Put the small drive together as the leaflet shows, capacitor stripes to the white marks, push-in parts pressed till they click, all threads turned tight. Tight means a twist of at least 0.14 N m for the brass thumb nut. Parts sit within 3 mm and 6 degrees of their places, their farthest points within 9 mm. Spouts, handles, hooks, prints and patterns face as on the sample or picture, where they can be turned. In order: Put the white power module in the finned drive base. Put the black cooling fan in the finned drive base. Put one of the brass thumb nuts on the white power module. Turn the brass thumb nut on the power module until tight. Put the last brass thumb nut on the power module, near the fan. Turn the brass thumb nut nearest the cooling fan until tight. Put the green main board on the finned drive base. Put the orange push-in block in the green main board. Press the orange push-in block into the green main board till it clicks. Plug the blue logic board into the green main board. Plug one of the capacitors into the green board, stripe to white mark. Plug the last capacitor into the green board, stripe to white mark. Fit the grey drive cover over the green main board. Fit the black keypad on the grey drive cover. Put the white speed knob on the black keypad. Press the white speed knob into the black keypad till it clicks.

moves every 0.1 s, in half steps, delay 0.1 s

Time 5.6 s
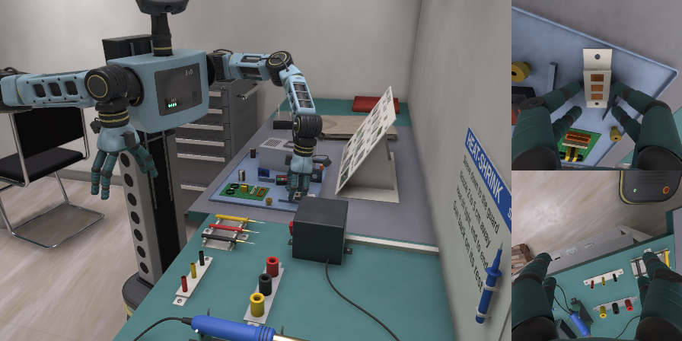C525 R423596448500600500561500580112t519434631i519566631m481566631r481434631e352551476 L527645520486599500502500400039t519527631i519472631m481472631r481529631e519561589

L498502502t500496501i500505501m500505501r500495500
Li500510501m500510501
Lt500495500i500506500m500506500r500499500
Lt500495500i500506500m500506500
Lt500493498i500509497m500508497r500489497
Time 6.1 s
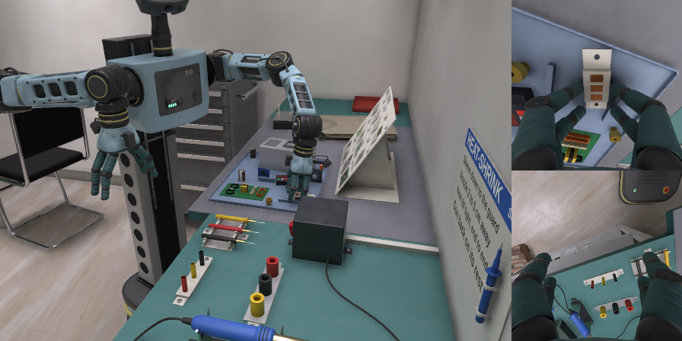C525 R423596448500600500561500580112t519434631i519566631m481566631r481434631e352551476 L527645519486599500502500400029t519523631i519477632m481479631r481527631e519561589

Lt500483493i500526489m500524489r500472490
Lt500474487i500539478m500535479r500458479
Li500539477m500529482
Lt500477489i500537479m500512493r500465482
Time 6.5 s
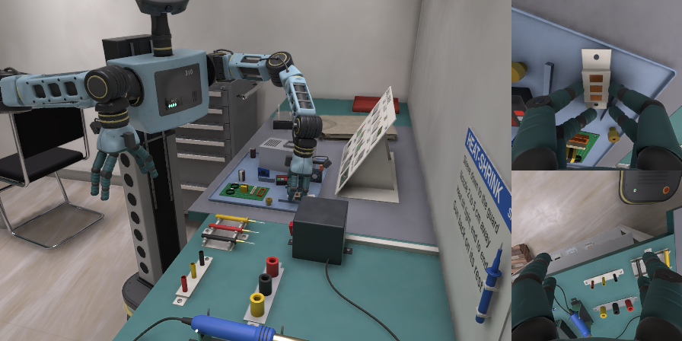C525 R423596447500600500561500579112t519434631i519566631m481566631r481434631e352551476 L527645519486599499502500400025t518519630i519478631m481499623r481523631e519562589

Lt500485494i500531485m500492507r500475489
Lt500488496i500529488m500486511r500479491
Li500529488r500480491
Lm500495503r500481492
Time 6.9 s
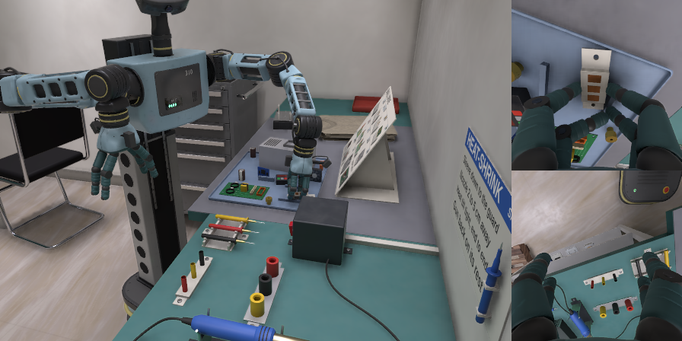C525 R423596448500600500561500580112t519434631i519566631m481566631r481434631e352551476 L527645519486599500502500400025t518517629i519476631m481503622r481520630e519561589

L499486506t501489496i500528488m500499500
L499464506m500501499
L501434518500498500500i500529488
L500404535498494500500t500489496i500526489m500499500r500489495e513430542
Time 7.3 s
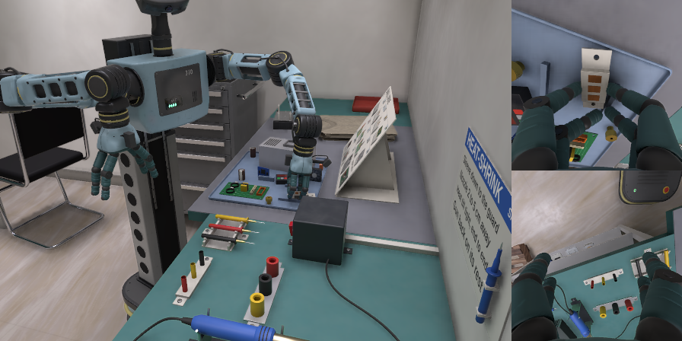C525 R423596448500600500561500580112t519434631i519566631m481566631r481434631e352551476 L527644520486599500502500400025t518518630i519476631m481500623r481512628e520561590

L501392563500488500500t500491497i500523491m500498501r500495498e521420576
L500392591500482500500t500488497i500525490m500501500r500493497e523414600
L502404615500476500500t500486496i500527489m500505498r500491496
L502420632500472500500t500484494i500528488m500507496r500490495
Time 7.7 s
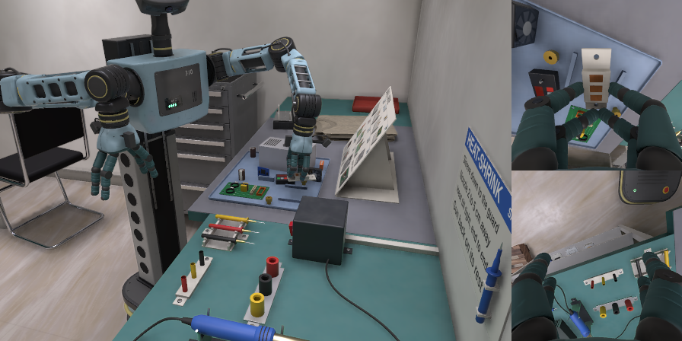C525 R423596447500600500561500580112t519434631i519566631m481566631r481434631e352551476 L527629527486599499507500400026t519520630i519478631m481496625r481509627e523549600

L502434642500470502500i500526489m500506497r500492496e511458648
L501448648502470502500i500524490m500505498r500493497e506484655
L499458650502470502500t500485495m500504498r500494497e500510662
L500464652502470502500e490530664
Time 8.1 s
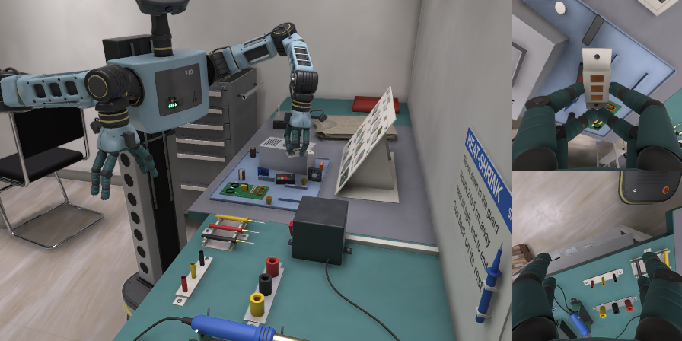C525 R423596448500600500561500580112t519434631i519566631m481566631r481434631e352551476 L528618548487599496522499403025t519521630i519479631m481496625r481508626e525540623

L500470652502468502500e478548664
L500476654502468502500t500486495i500523490m500503498r500495497e465562660
L502482654502468502500
L502486654502468500500
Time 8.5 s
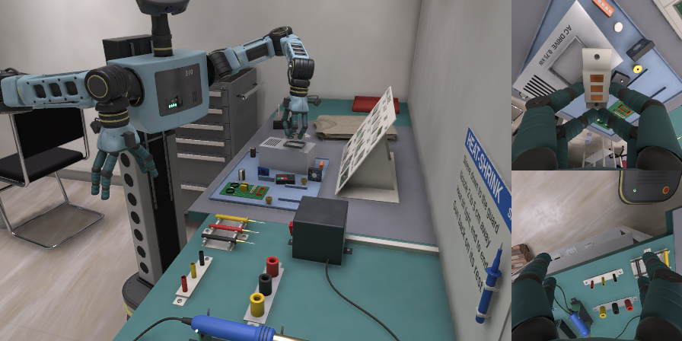C525 R423596448500600500561500580112t519434631i519566631m481566631r481434631e352552476 L529612574487599493541499409025t519521630i519479631m481496625r481508626e521549656

L500490654502468500500
L500492654502468500500t500485495i500524490m500505498r500494497
L500494654502468502500
L500498654502468502500
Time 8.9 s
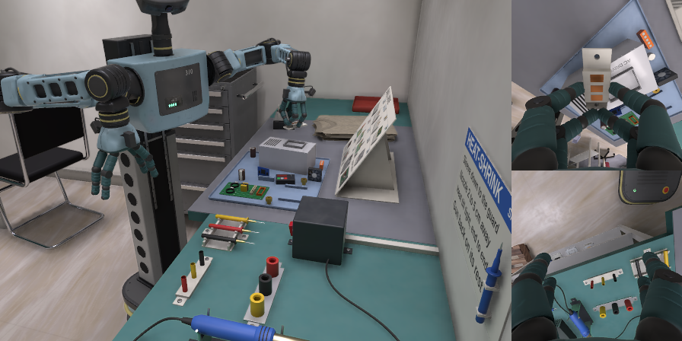C525 R423596448500600500561500580112t519434631i519566631m481566631r481434631e352552476 L529611595489599491554499416025t519521630i519479631m481496625r481508626e511560673

L500500654502468502500
L501504656502468500500e378568560
L501506656504468499500e379536551
L499508658504466501500e380504545
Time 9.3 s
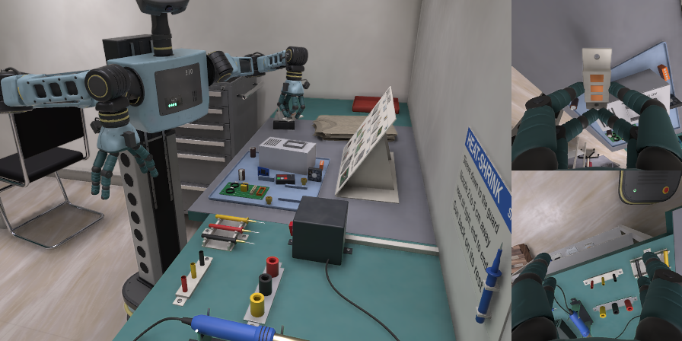C525 R423596448500600500561500580112t519434631i519566631m481566631r481434631e352552476 L530610619490599488568498426025t519521630i519479631m481496625r481508626e493577686

L501506658504466501500e385480538
R498500500 L501508658504466501500e392462531
Re500494502 L501510658504468499500e400446521
L501512656504468499500e411450515
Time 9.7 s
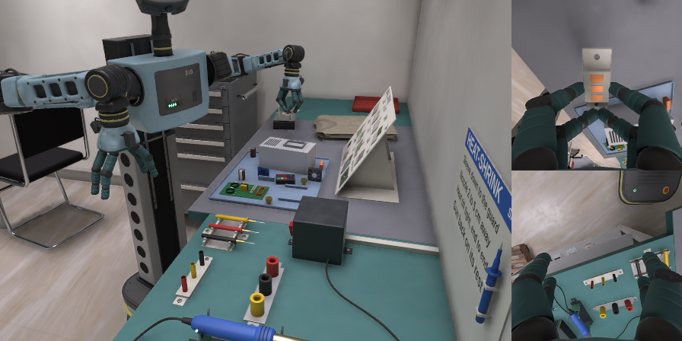C525 R423596448500600500561500580112t519434631i519566631m481566631r481434631e353552476 L531612646491599487581500442025t519521630i519479631m481496625r481508626e471574693

L501514656504468499500e424462509
L501516656504468499500e444478504
L501522656504468499500e458490501
L501524656504468499500e467496500
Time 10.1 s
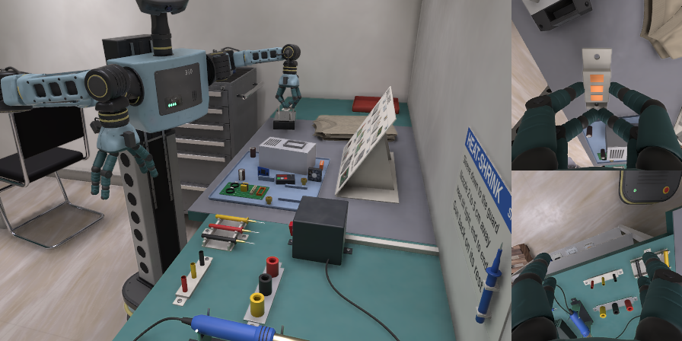C525 R423596448500600500561500580112t519434631i519566631m481566631r481434631e352551476 L531614667493599486589500455025t519521630i519479631m481496625r481508626e462570694

L502528654502468498500e482500499
L500532652502468498500e492500499
L501540648502468500500e504504499
L500548642504470499500e514506500
